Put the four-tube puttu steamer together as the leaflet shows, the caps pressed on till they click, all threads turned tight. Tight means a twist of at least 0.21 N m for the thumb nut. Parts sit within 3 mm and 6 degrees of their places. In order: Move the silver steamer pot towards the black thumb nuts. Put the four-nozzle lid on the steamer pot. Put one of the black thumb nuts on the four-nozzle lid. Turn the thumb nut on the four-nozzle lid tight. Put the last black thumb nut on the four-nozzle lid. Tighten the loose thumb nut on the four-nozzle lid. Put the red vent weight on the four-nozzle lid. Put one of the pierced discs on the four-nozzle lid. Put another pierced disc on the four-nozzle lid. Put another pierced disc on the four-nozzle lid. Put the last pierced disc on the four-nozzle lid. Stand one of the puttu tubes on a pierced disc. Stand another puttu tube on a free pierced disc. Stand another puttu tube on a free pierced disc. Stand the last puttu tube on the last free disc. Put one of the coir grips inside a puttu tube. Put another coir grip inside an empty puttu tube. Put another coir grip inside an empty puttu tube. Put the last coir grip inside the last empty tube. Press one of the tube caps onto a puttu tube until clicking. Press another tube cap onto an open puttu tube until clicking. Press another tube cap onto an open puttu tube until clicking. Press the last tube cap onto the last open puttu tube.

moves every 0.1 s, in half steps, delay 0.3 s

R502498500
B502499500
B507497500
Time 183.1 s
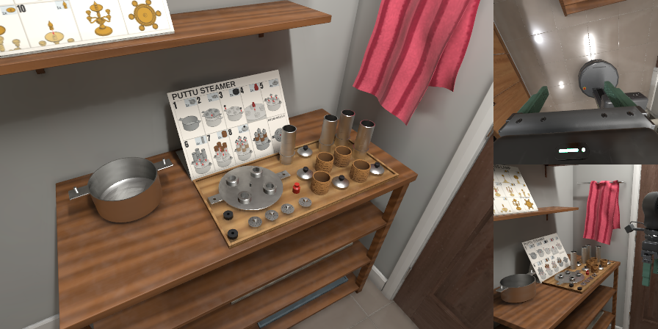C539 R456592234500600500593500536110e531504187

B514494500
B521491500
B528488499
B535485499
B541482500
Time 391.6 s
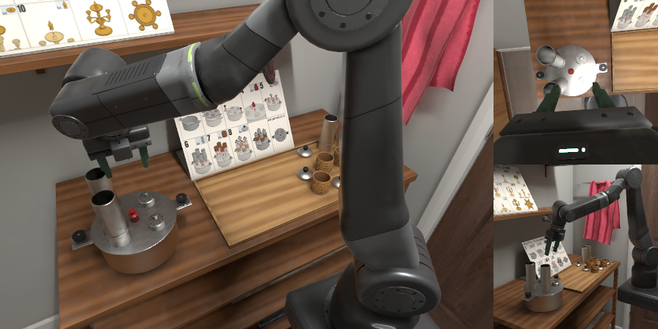C539 R442600374486596526588501547064e529506326

R586496564499494498500
R586496564499494498500
R585496566498494500500
R586496564499494498500
R586496564499494498500
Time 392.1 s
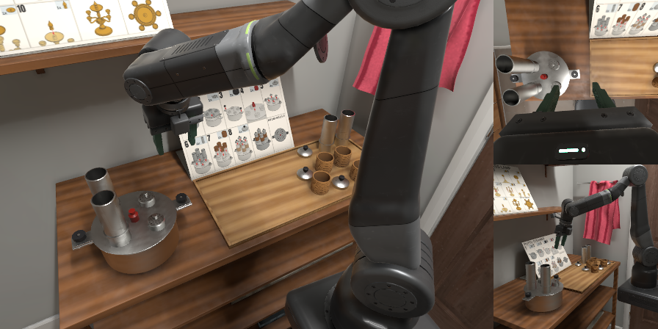C539 R467599394486596523585500552064e540503328

R584496563499494498500
R585496566499494498500
R583496565499494498500
R584496563499494498500
R584498563499494498500
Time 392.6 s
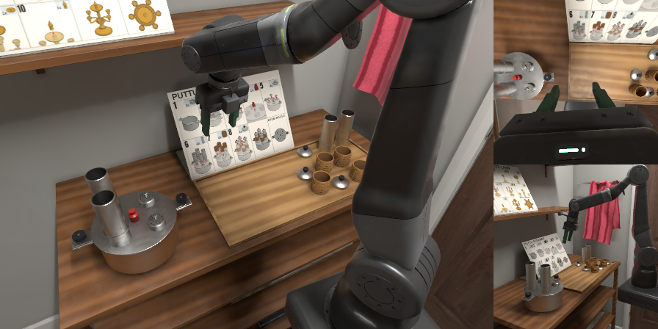C539 R488598410485597520582501557064e547503331

R586496564500494498500
R586496564500494498500
R584496563499494498500
R583498565499494496500
R584498563499494496500
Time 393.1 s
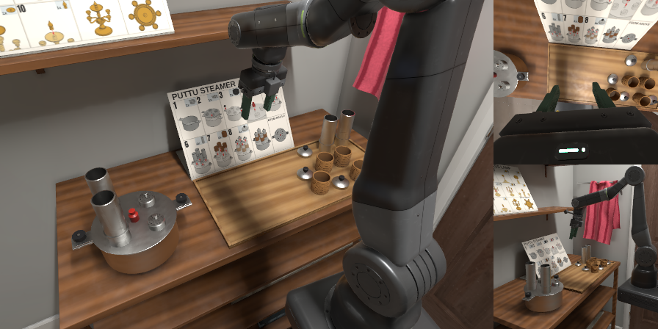C539 R513597430485597517578501562064e549503339

R584496563499494498500
R584496563499496498500
R584496563499496498500
R584496563500494498500
R584496561500494498500
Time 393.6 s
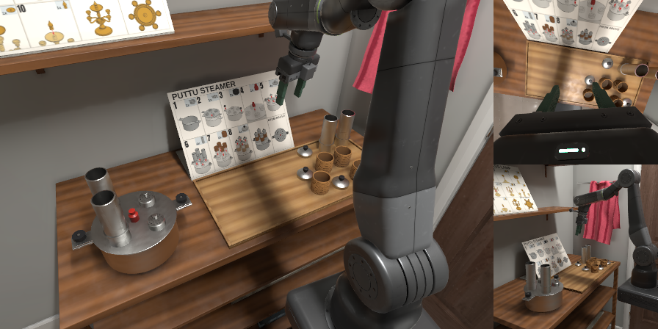C539 R537597448486598515574501567064e551507353

R582496561499494498500
R582496563499494498500
R584496563499494498500
R584496561500494498500
R582498561500494498500
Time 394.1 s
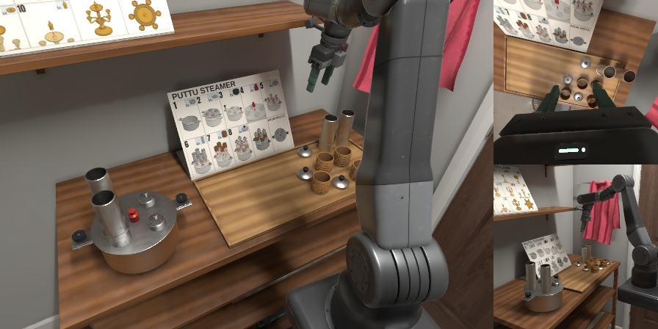C539 R560596466487598512570501571064e557514370

R578502560501494496500
R569516554
R561530545500498498500
R551550537498498500500
R540568530500498500500
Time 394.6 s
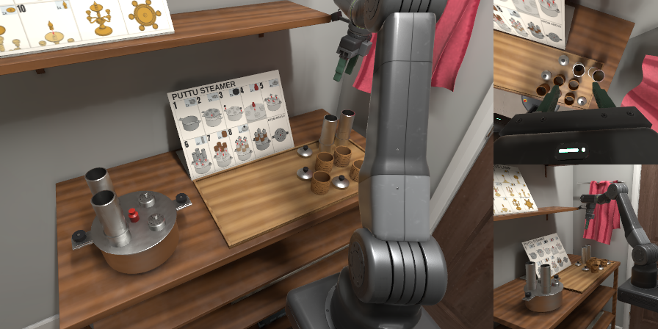C539 R582597483488599511566500575064e566526387

R530584522500498498500
R520590513
R509588506
R504576501
R500554498
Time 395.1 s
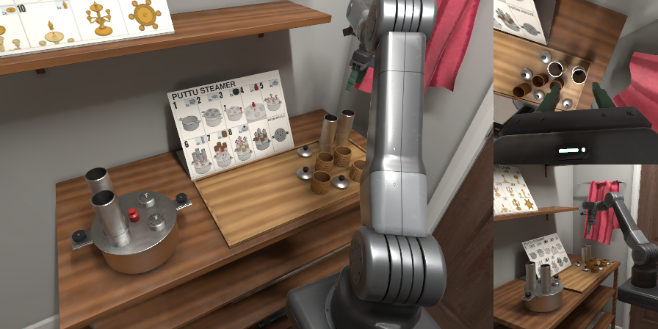C539 R592615491488599509565501576064e571539399

R500532498
R499514498
hold
R499498498
hold
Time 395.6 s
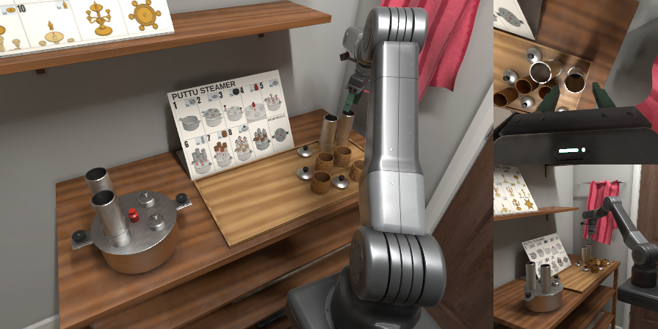C539 R593631492489599509565500576064e572543403

hold
hold
R497496495
R495496495
hold
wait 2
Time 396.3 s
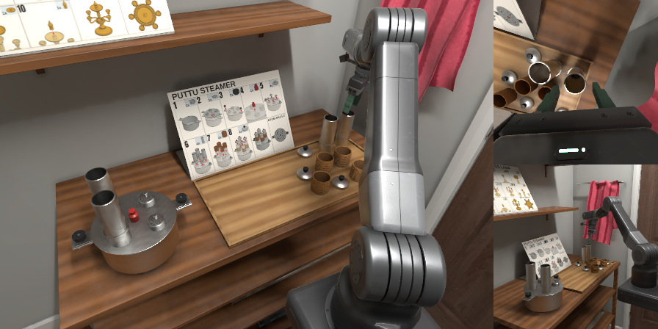C539 R593631492489599510565500576064e572542402

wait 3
R499508498
R499520498
R497530497
R496532499
R498534500
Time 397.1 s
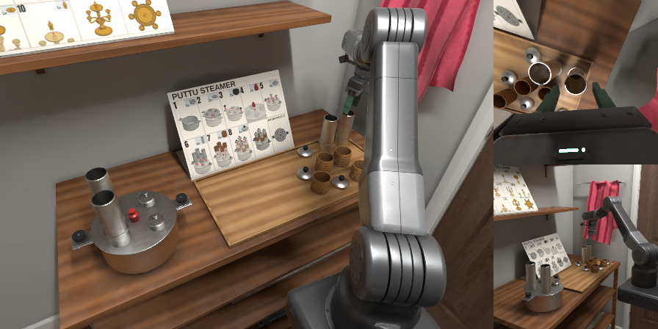C539 R593633492489599509565500576064e572543403

R500534498
R499528496
R499518498
hold
R499500498
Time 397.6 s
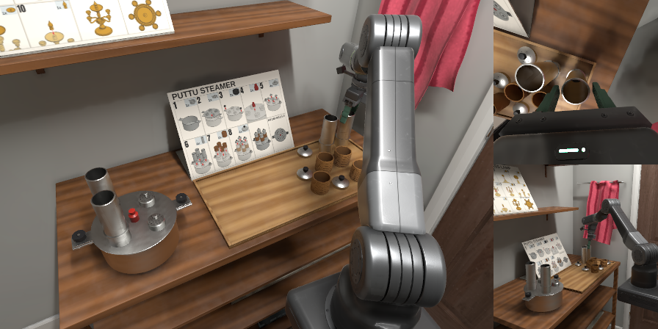C539 R593643492489599509565500576064e572547405

R499498498502500500472
hold
R500496498500500500500
hold
hold
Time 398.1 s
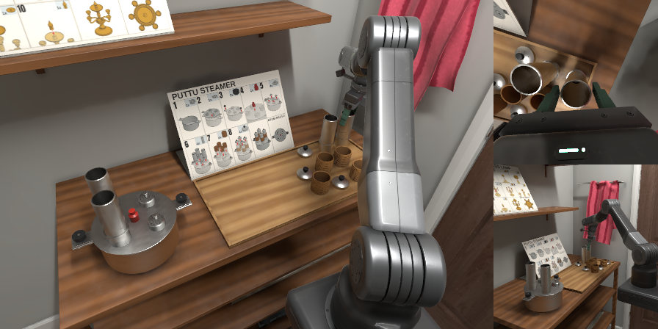C539 R592644492488599510565500576062e572547406

hold
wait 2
R499484498
R499466498
R499438496
R499412496
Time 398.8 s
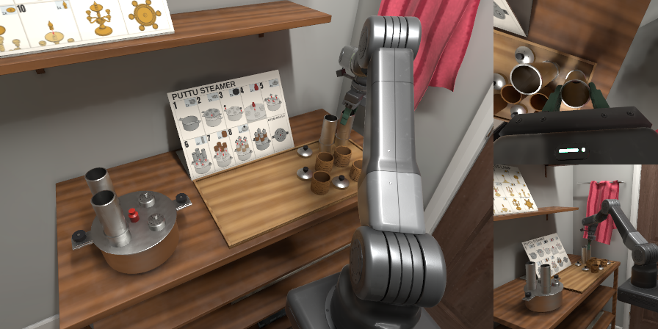C539 R593643492488599510565500576050e572547405

R499398496
R495392497
R488392491
R479396483
R466412471
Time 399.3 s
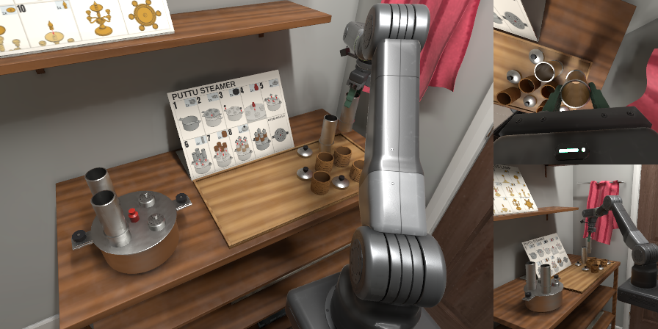C539 R592620492489599510565500576050e571539400

R452432460
R436460448
R425480437
R418492431
R416496431
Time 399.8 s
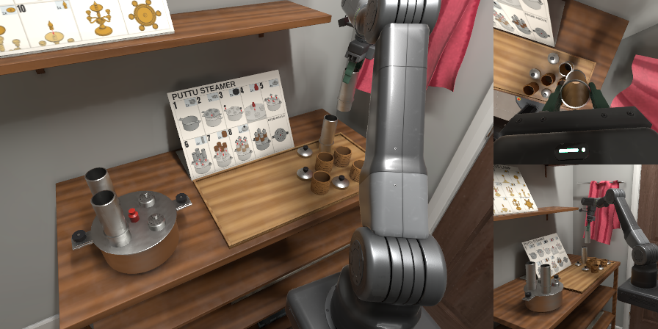C539 R579599481489599510565500576050e566527388

R416498431
R416498429
R416498429
R416496431
R418496431
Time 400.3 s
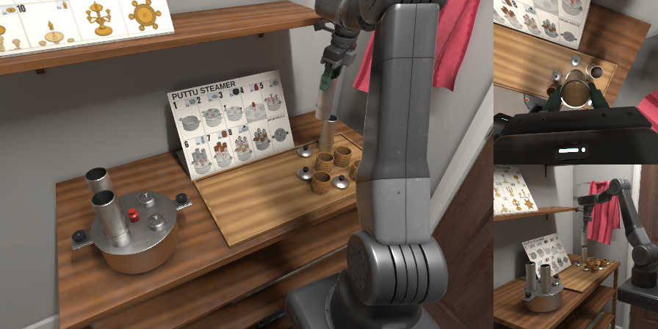C539 R559599464489599510565500576050e556514370

R418498431
R416498431
R416498431
R418498429
R418498431
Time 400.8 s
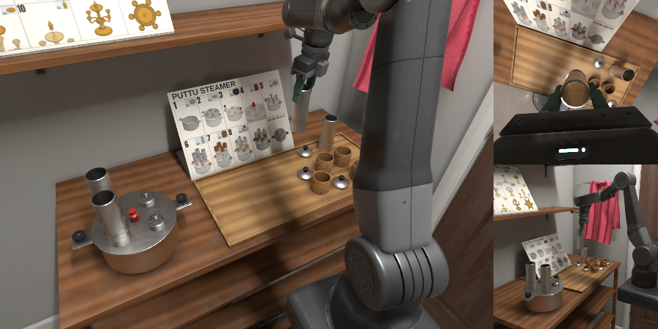C539 R533599444489599510565500576050e550507354

R418498431
R418498431
R418498431
R418496431
R420498431
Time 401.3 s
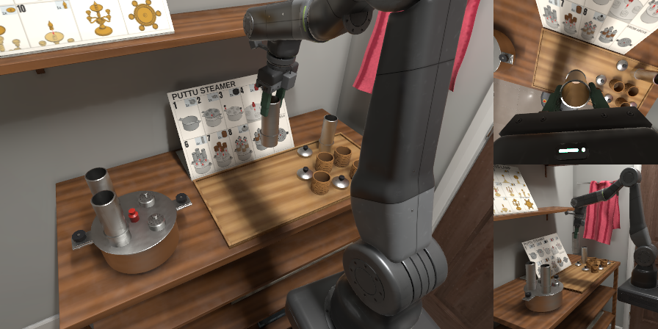C539 R510599425489599510565499576050e547504341

R420498431
R418498431
R417498433
R417498433
R417498433
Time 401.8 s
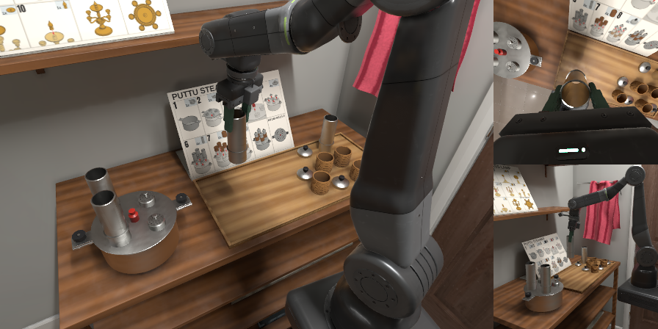C539 R489599408489599510565499576050e545503333

R418498431
R418500431
R417500433
R419498435
R426500439
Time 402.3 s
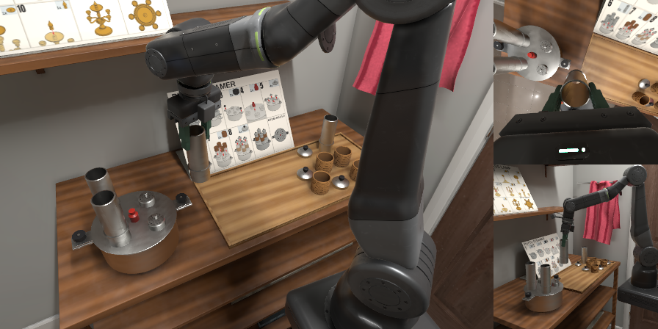C539 R466599389489599510565499576050e538504330

R435504445
R449510457
R464516471
R481530483
R494538492
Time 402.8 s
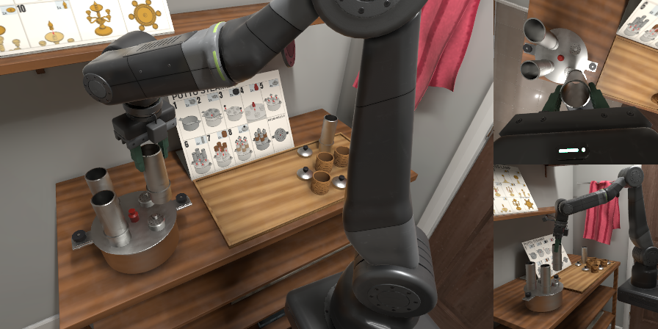C539 R445601373489599510565499576050e528506328

R499538498
R500528500
R504514501
hold
hold
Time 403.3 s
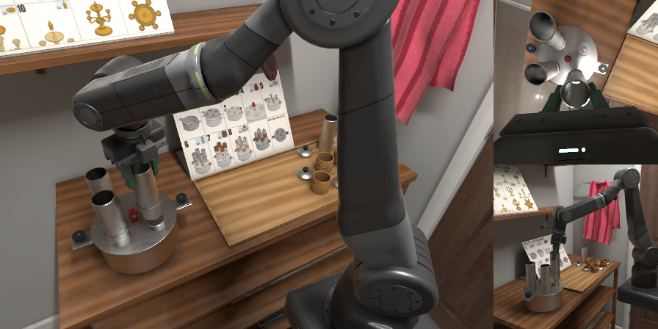C539 R443610371489599510565500576050e523508328

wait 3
R504498501
hold
R504498501
hold
hold
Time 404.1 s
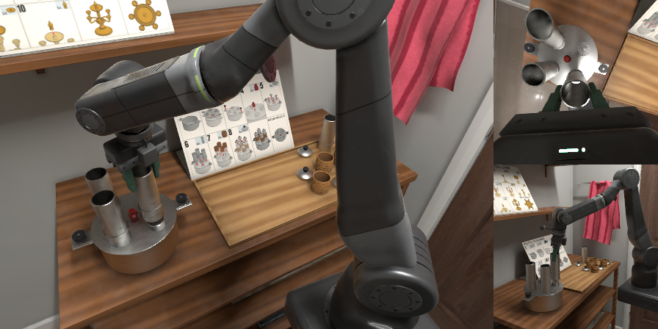C539 R444610371489599510565500576050e523508328

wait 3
R502502500
R502506500
R502508500
R504508501
R504508501
R502510500
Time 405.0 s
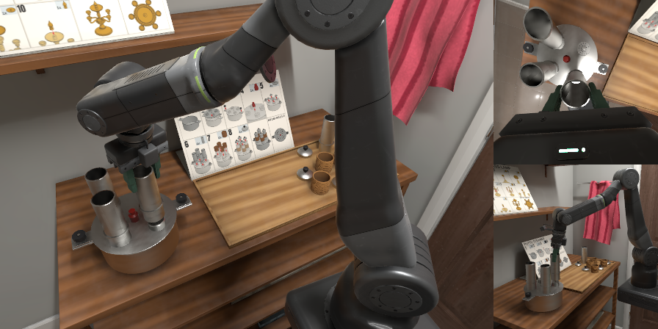C539 R444612372489599510565500576050e522509329

R502510500
R502508499
R504508499
R504508501
R502508500
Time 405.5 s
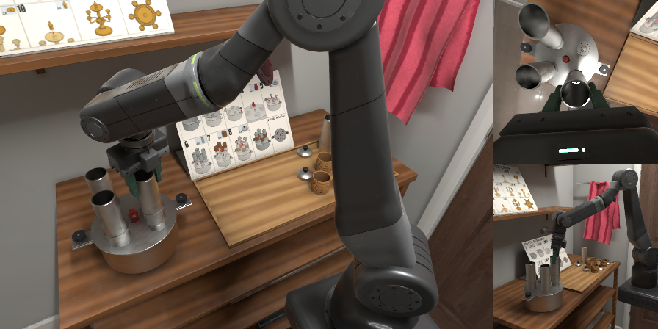C539 R444615372489599510565500576050e521509329

R502508499
R502508500
R502508500
R502508500
R502508500
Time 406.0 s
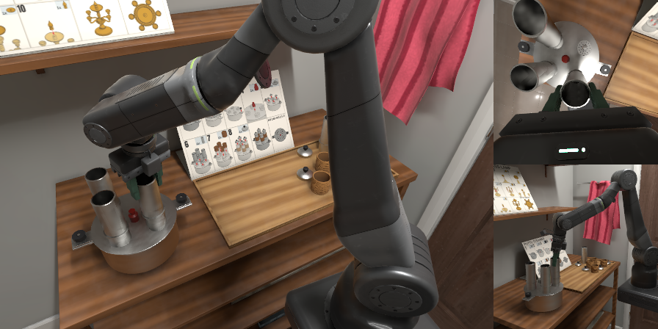C539 R444618372489599510565500576050e519510330

R504508499
R504506499
R502502500
hold
hold
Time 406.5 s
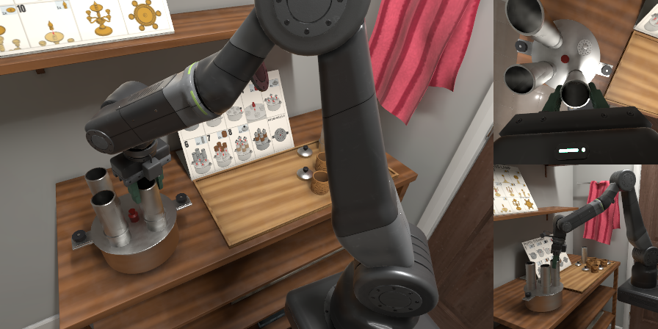C539 R444620372488599510565500576050e518510330

R502498500
hold
hold
hold
hold
R502498500500500500510
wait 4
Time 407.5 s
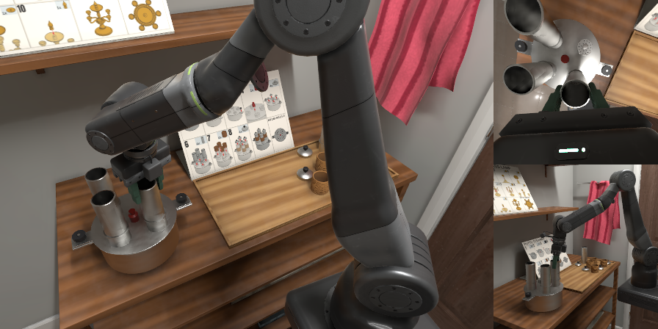C539 R444620372489599510565500576050e518510330

hold
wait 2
R502488499
R504472501
R509448504
R516432510500500500504
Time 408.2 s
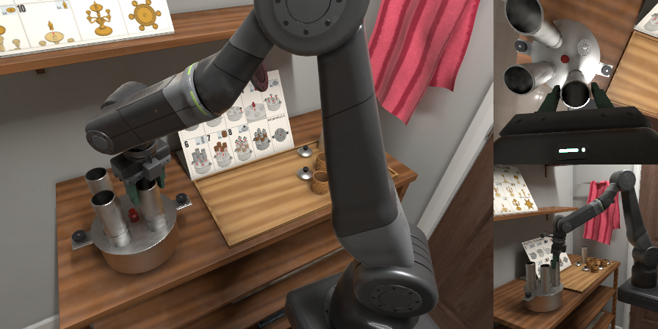C539 R444619372489599510565500576060e518510330

R533436524
R550452541500502500500
R565472555502504500500
R577488564502504500500
R583502567501506502500
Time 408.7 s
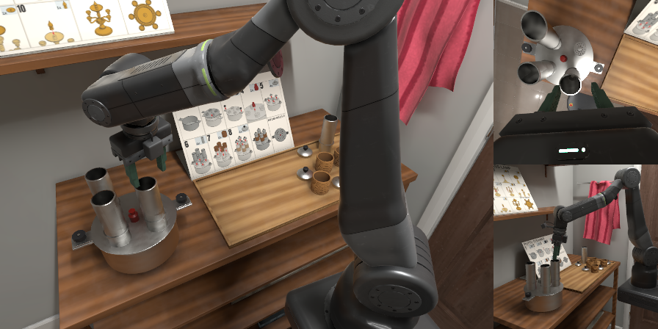C539 R450604377489599510565500576064e529506329

R582508569501510502500
R582510569502512500500
R582512569504512501500
R582512569504512501500
R582512569504512501500
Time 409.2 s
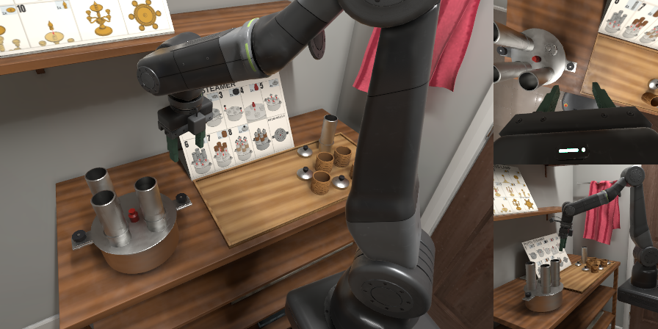C539 R472605396488599512571500571064e538504332

R582510569503512503500
R582512569503512503500
R582512569504512501500
R582512569504510501500
R582512569504510501500
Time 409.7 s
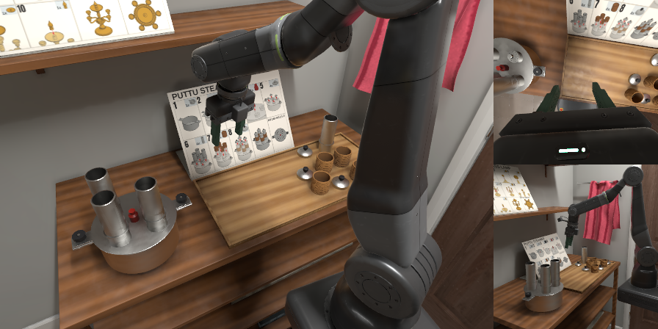C539 R492608413487598515577501563064e543504337

R582510569504512501500
R582510569504512501500
R582510569504512501500
R580512569504512501500
R580512569504512501500
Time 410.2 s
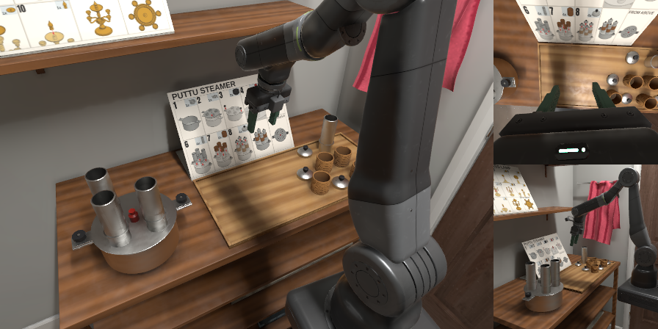C539 R515611432487597519584501555064e546506347

R583512567502512500500
R583510567504512499500
R581510567504512499500
R581510567504512501500
R583510567504512501500
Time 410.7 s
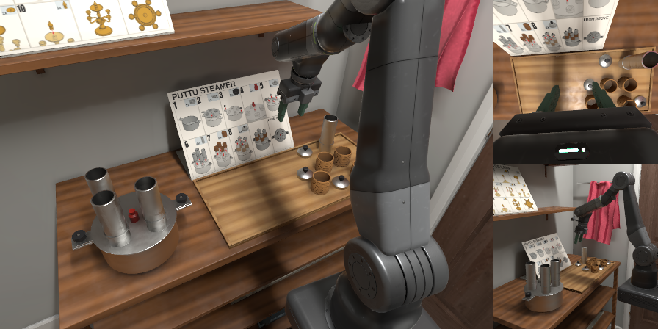C539 R538615452488597523589501545064e550510360

R581512567504510501500
R577514566502508500500
R574516561502506499500
R564522550
R550526539502502500500
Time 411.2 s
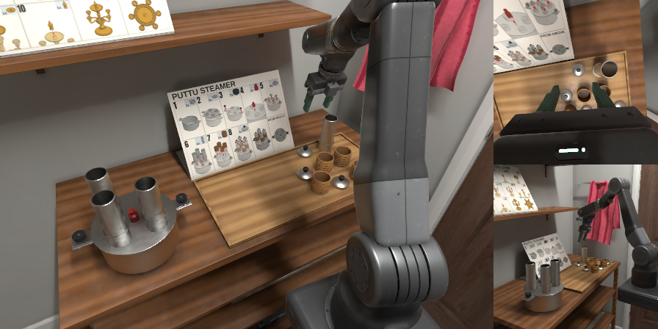C539 R560618471489596527593501536064e557518376

R535534527
R519538515
R507534506
R500528500
R499514496
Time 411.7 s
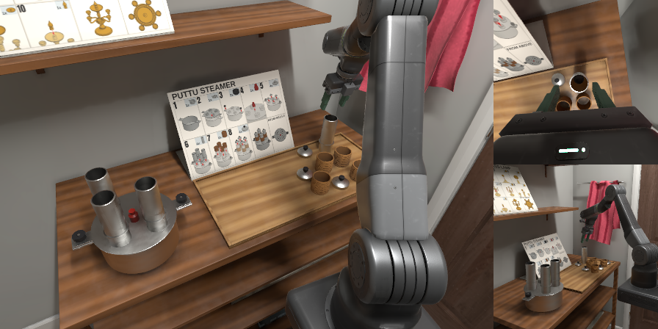C539 R575627483490596527594501534064e563526387

hold
R499498498
hold
hold
hold
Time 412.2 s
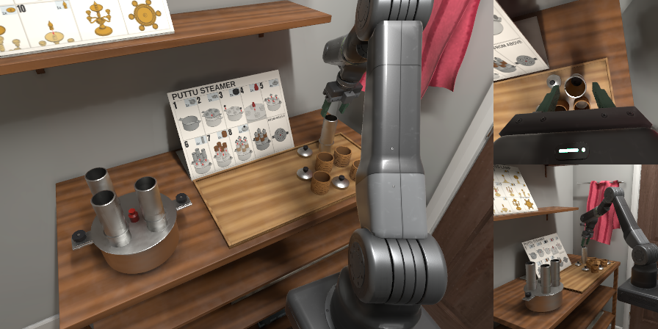C539 R575631483490596528594500534064e563528389

hold
R497496495
hold
hold
hold
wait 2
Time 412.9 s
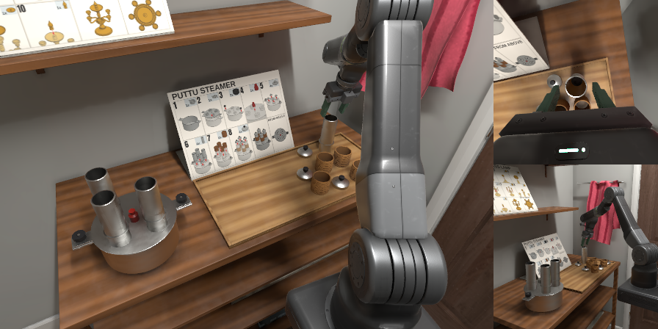C539 R575631483490596528594500534064e563527389

R499498498
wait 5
R499508498
R499518496
R499528496
R500532498
R500534498
R500532498
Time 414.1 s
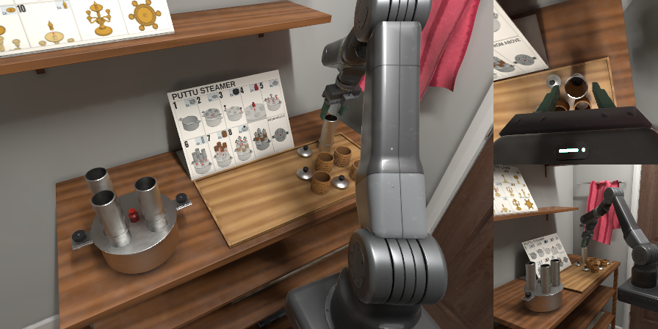C539 R575636483490596528594500534064e563529390

R499526498
R499516498
R499506498
hold
R499498498500500500472
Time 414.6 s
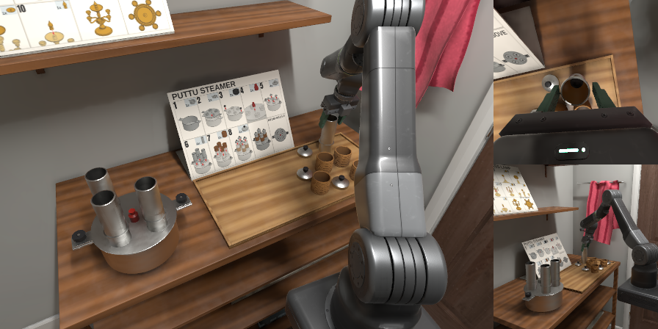C539 R575643483490596528594500534064e563532394

hold
hold
hold
hold
hold
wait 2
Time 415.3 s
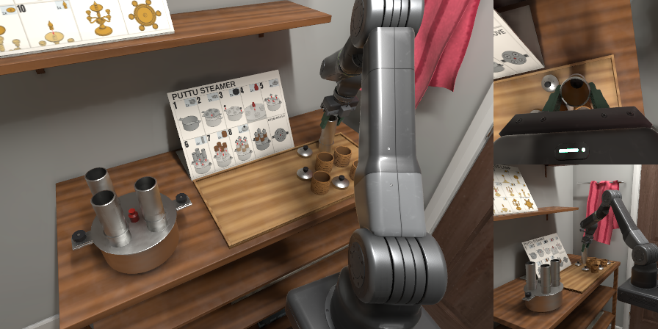C539 R575644483490596528594500534049e563532394

R499484496
R495468495
R481450485
R463438475
R442438459500498498500
R426446449500496500500
R415458445500494500500
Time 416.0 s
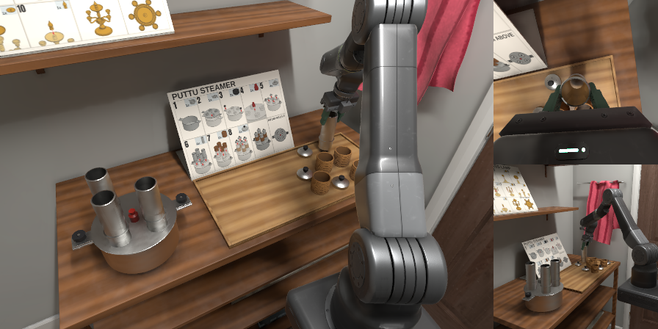C539 R572636481490596528594500534049e561527388

R411466442500492500500
R409472441500490500500
R410474439500488500500
R410478439500488500500
R410480439500488502500
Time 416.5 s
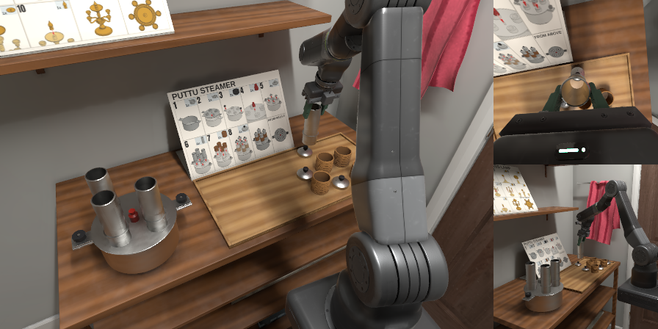C539 R550624467489596528592499539049e551516372

R410480439500488502500
R410480439500488500500
R410478439500488500500
R410478439500488500500
R410480439500488502500
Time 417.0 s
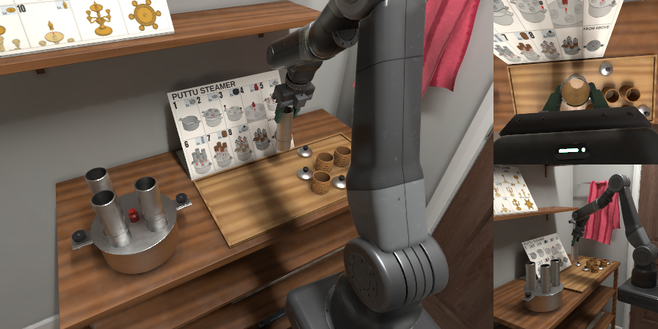C539 R522618449486595526587499550049e544510358

R410480439500488502500
R412480440500488500500
R412480440500488500500
R411480442500488502500
R409480441500488502500
